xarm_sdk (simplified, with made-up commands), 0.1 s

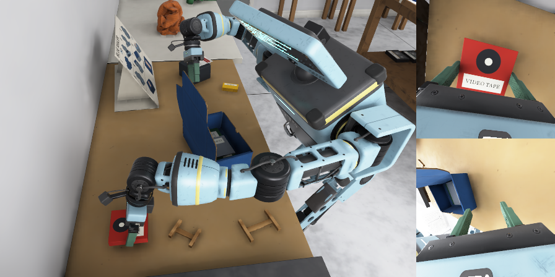R 362 -399 145, 13 52 -84, 0 -85 -53, 64. L 756 131 48, 26 -7 -96, -25 -97 1, 104. Base. Camera 781 694 841, -31 -69 -66, -92 39 3
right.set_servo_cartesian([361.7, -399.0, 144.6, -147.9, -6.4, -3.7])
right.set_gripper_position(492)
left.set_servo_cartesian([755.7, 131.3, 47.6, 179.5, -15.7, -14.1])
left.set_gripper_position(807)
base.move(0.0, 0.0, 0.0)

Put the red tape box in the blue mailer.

right.set_servo_cartesian([361.6, -399.0, 144.8, -147.9, -6.4, -3.7])
left.set_servo_cartesian([755.2, 130.6, 51.4, 179.5, -15.6, -14.1])
left.set_gripper_position(715)
base.move(-0.2, 0.0, 0.0)
